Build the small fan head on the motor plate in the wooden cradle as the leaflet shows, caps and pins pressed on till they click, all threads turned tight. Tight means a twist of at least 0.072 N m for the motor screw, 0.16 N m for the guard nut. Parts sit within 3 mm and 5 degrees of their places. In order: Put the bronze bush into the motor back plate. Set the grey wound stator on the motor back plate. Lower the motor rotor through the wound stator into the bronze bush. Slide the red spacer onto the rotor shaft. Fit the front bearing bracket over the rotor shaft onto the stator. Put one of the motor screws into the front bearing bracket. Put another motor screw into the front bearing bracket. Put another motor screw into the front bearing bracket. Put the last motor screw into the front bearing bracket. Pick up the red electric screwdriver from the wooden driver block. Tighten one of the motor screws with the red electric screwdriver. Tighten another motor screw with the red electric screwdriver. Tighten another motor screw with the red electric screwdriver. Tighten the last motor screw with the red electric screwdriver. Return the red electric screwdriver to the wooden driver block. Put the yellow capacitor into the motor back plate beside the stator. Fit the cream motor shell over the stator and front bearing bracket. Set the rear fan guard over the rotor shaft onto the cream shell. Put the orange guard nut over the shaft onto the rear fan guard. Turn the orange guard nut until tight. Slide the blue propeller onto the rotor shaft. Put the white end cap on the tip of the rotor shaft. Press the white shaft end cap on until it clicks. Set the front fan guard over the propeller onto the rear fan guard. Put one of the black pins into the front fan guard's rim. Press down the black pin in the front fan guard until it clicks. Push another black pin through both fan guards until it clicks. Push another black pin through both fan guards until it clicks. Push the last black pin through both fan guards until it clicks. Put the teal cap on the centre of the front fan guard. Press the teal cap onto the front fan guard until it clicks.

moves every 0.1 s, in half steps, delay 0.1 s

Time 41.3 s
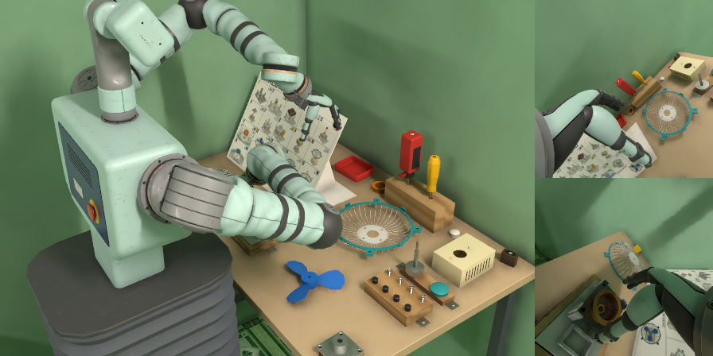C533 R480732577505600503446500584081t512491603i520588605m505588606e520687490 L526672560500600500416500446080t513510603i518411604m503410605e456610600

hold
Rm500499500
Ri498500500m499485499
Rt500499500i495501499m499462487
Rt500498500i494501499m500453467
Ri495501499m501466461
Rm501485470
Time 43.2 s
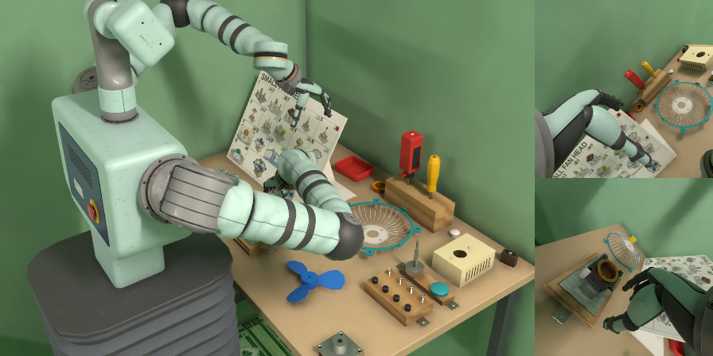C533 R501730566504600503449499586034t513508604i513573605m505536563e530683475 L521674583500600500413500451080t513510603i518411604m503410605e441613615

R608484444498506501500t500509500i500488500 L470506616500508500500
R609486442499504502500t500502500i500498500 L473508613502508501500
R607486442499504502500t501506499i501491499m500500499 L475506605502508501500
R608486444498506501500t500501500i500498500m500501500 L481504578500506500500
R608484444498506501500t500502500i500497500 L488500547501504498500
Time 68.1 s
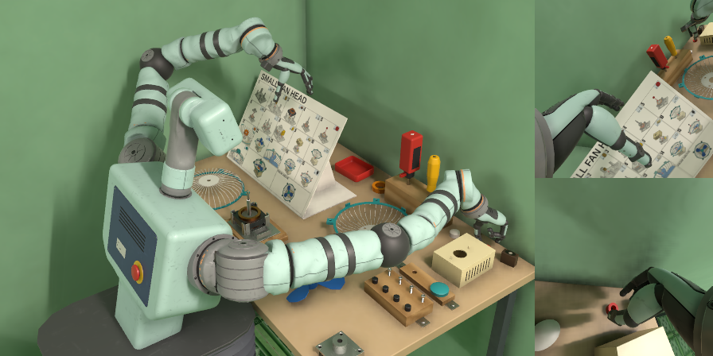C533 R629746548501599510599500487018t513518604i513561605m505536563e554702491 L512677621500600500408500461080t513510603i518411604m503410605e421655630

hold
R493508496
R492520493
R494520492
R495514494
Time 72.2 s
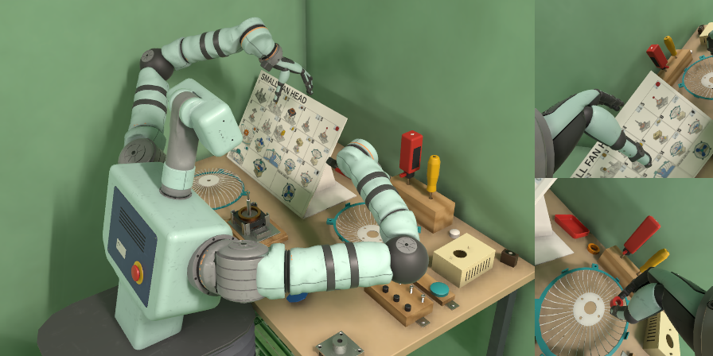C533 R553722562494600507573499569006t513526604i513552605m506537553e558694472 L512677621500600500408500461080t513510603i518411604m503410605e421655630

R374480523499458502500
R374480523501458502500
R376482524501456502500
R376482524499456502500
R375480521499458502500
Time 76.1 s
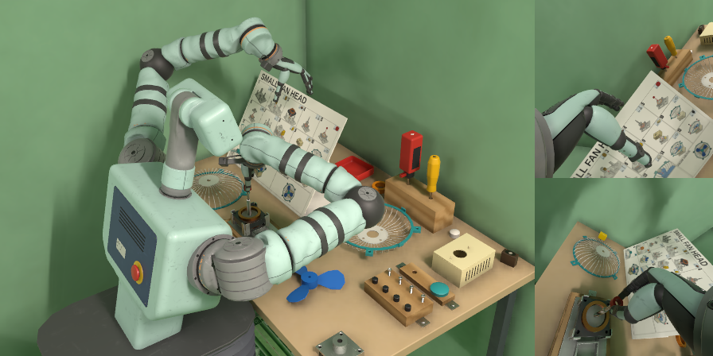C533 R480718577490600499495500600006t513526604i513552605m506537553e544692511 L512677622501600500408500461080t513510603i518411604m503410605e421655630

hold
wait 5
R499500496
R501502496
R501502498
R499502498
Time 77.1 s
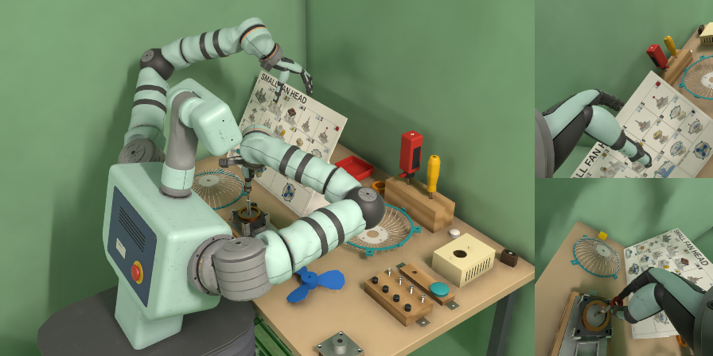C533 R481719577490600499495500600006t513526604i513552605m506537553e544693511 L512677622501600500408500461080t513510603i518411604m503410605e421655630

hold
R499502496
R499506496
R499508498
R499508498
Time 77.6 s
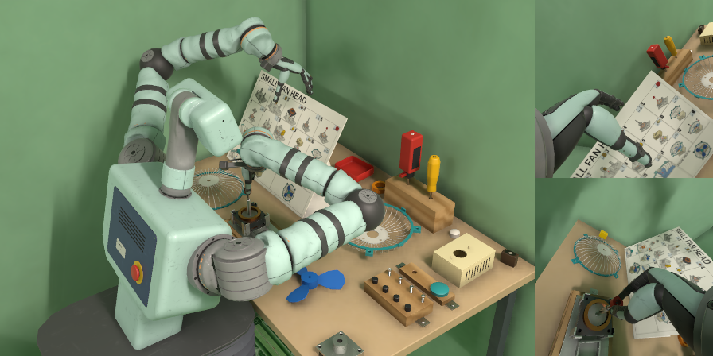C533 R481721577490600499495500600006t513526604i513552605m506537553e545694511 L512677622501600500408500461080t513510603i518411604m503410605e421655630

R499508498
R499508498
R499508498
R499508496
R499508496
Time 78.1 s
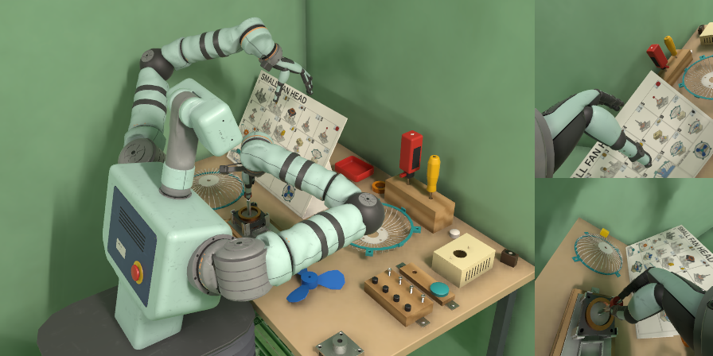C533 R480724577490600499495500600006t513526604i513552605m506537553e545696511 L512677622501600500408500461080t513510603i518411604m503410605e421655630

R501508498
R501508498
R499504498
R499502498
R499502498
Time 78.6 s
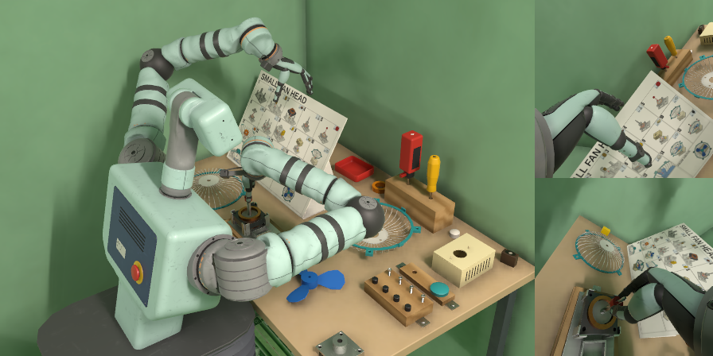C533 R480726577490600499495500600006t513526604i513552605m506537553e545698510 L512677622501600500408500461080t513510603i518411604m503410605e421655630

hold
R499500498t500511497
hold
hold
hold
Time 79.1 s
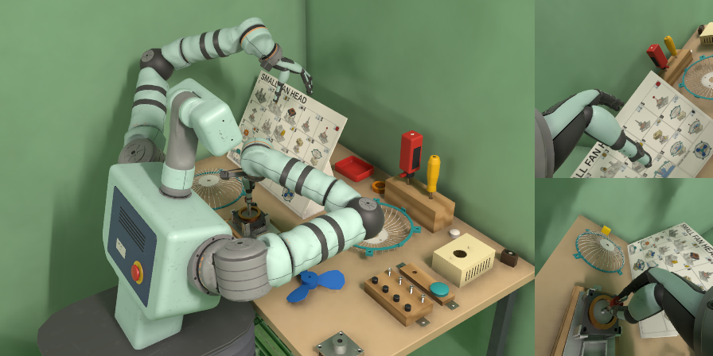C533 R480727577490600499495500600006t512526604i513552605m506537553e545699510 L512677622501600500408500461080t513510603i518411604m503410605e421655630

R501512496
R501528496
R499536496499500502500
R499536498e498542493
R499524498e497534495
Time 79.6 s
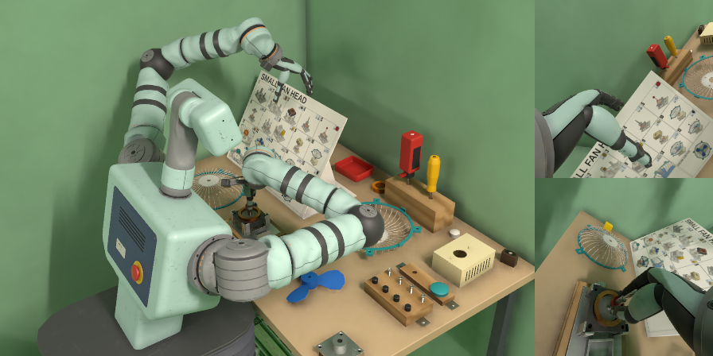C533 R481735577489599499495501600006t512526604i513552605m506537553e544706509 L512677622501600500408500461080t513510603i518411604m503410605e421655630

R499512498
hold
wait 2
Rt501505499i501495499
Rt501500500i500499500
Rt500499500i500501500
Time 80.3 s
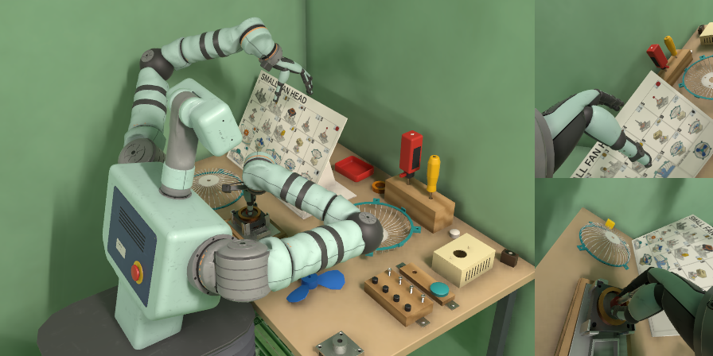C533 R480737577489599499495501600006t512526604i513552605m506537553e544708509 L512677622501600500408500461080t513510603i518411604m503410605e421655630

Rt500498500i500501500
Rt500498500i500502500
Rt500497500i500503500
Rt500496500i500505500m500500503
Rm500500505
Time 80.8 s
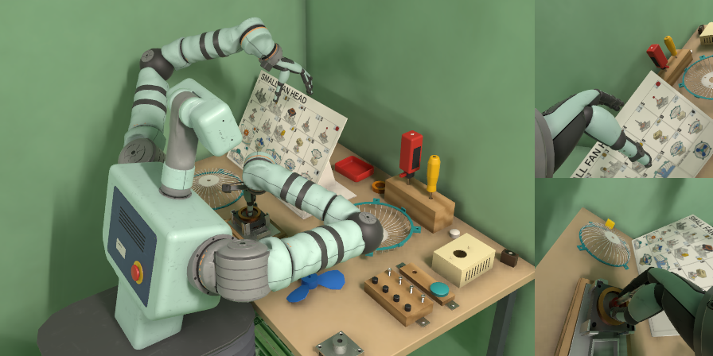C533 R480737577489599499495501600011t512523605i513555606m506537553e544708509 L512677622501600500408500461080t513510603i518411604m503410605e421655630

Rm500500506
Rm500500505
Rm500500504
hold
hold
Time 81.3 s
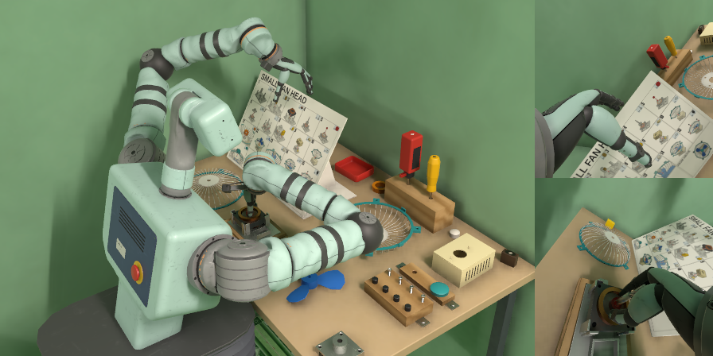C533 R480737577489599499495501600016t512520605i513559606m506537561e544708509 L512677622501600500408500461080t513510603i518411604m503410605e421655630

Rm500500501
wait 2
R499478498
R499454498
R501426496
R499408496
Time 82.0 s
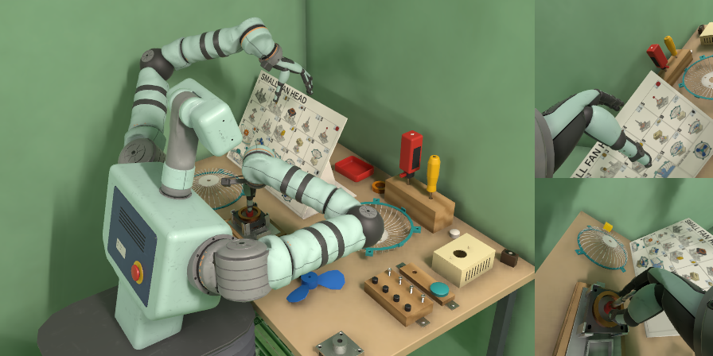C533 R481728577489599499495501600016t512520605i513559606m506537562e545700510 L512677622500600500408500461080t513510603i518411604m503410605e421655630

R499416498
R499438498
R499466498
hold
hold
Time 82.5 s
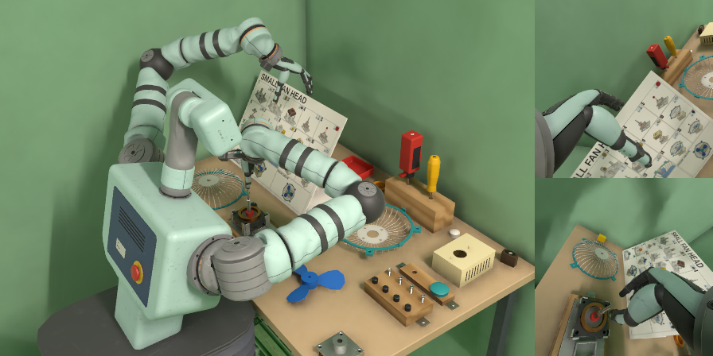C533 R481714577489599499495501600016t512520605i513559606m506537562e544689511 L512677622500600500408500461080t513510603i518411604m503410605e421655630

L499496498
hold
Rt500497501i500504501m499499504
Rt500488501i500512501m499504519
Rt500478500i503520500m497523537
Rt501475498i506524498m498541538
Rt501480498i505518498m499543524
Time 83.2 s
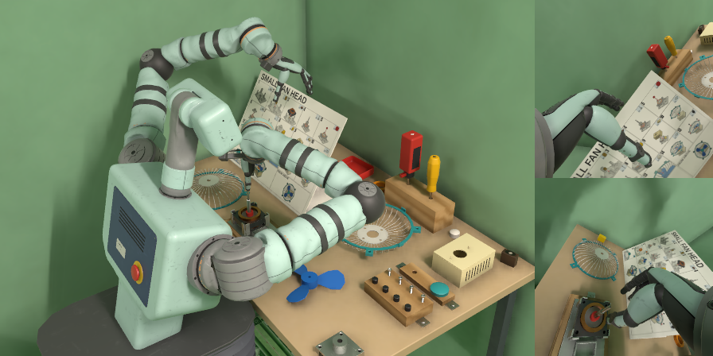C533 R481714577489599499495501600033t512509606i513570607m505540582e544689511 L512677622501600500408500461080t513510603i518411604m503410605e421655630

Ri505511498m502529507
Rm503518500
hold
Rm501506500
hold
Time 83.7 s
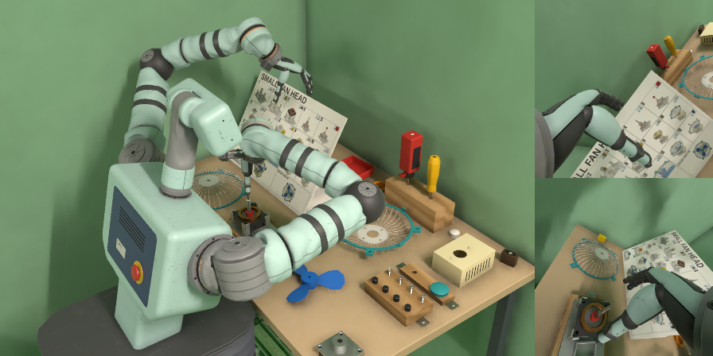C533 R481714577489599499495501600081t513490603i520590604m505588605e544689511 L512677622501600500408500461080t513510603i518411604m503410605e421655630

Re499518502
Re495542509
Re489560516
Re484568518
Re483554514
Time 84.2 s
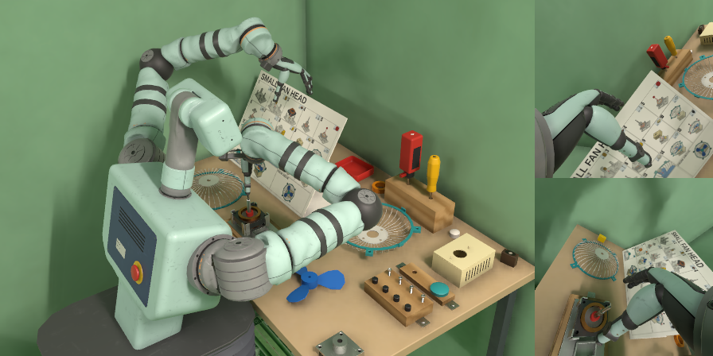C533 R481714577489599499495501600081t513490603i520590604m505590605e542700514 L512677622500600500408500461080t513510603i518411604m503410605e421655630

hold
hold
hold
hold
hold
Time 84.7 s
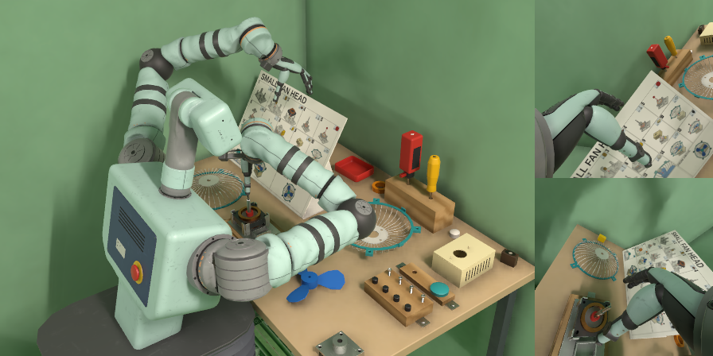C533 R480714577489599499495501600081t513490603i520590604m505590605e541702515 L512677622501600500408500461080t513510603i518411604m503410605e421655630

R522498488t500510501i500494501m500494500
R546500478501498498500t500516501i500489501m500489500
R575502464501494498500t500515501i500487501m500488500e534536441
R597504454501492498500t500512500i500488500m500488500e540546422
R606510446501492498500t500506500i500489500m500488500e537544409
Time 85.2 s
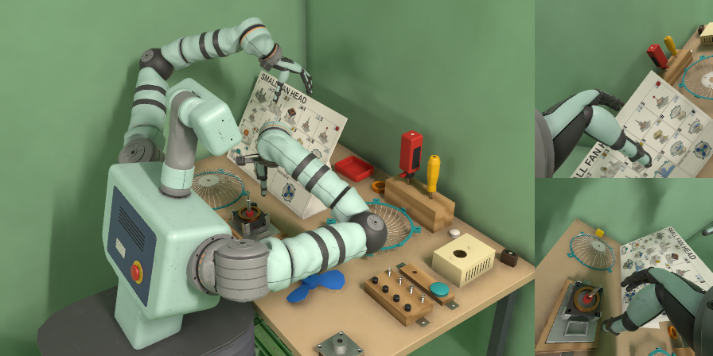C533 R496715570490600499491500600058t513506605i520575606m505577605e548709502 L512677622501600500408500461080t513510603i518411604m503410605e421655630

R605514439501492496500t500506500i500495500m500490500e531542403
R601516432499492496500i500496500m500495500e523542400
R595518424499492498500t500504500m500499500e515540398
R588520415499492498500t500513499i499493500m500496499e506536393
R579522409499490496500t500501500i500499500m500499500e499532391
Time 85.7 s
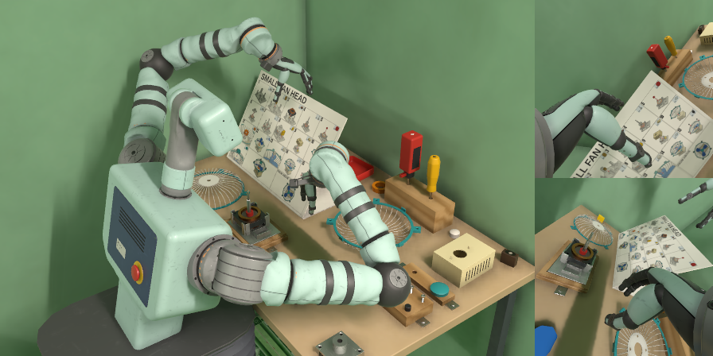C533 R521720553492600500484499599043t513512605i520568606m505568605e554718479 L512677622501600500408500461080t513510603i518411604m503410605e421655630

R569522401499490496500i500499500e491528389
R558522394499490496500e481526388
R544522388499490496500e471522387
R531522382499490498500e461520386
R519522378499490498500e450518387
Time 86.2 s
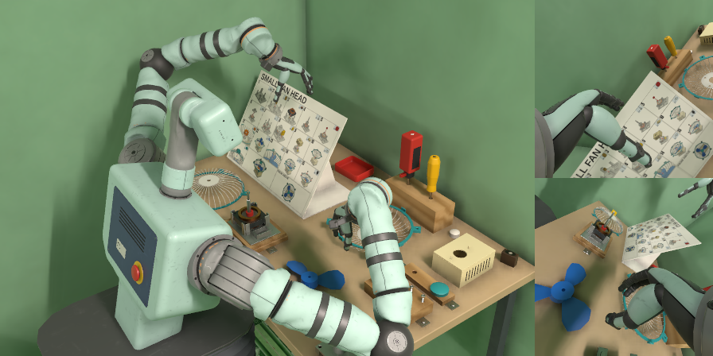C533 R538727525496600500475499597041t513513605i520566606m505567605e550726448 L512677621501600500408500461080t513510603i518411604m503410605e421655630

R506520379499490498500e440514393
R494520379497490497500e428514397
R483520380497492497500e418514405
R475518380497492497500e409516413
R468518382496492499500e402514423
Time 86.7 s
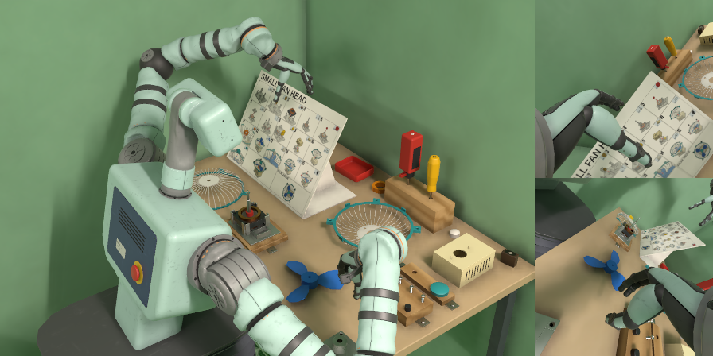C533 R537734488500600501466499594041t513513605i520566606m505567605e525733413 L512676621500600500408500461080t513510603i518411604m503410605e421655630

R467514394498492499500e404508436
R468514409498492499500e412496445
R476516439e435490460
R487518467e462494480
R494510486
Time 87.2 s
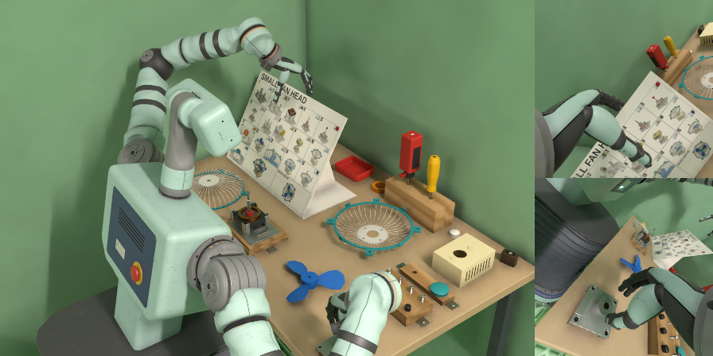C533 R530738468501600501462499592041t513513605i520566606m505567605e505734401 L512676621501600500408500461080t513510603i518411604m503410605e421655630

R497502497
hold
hold
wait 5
R498498501
hold
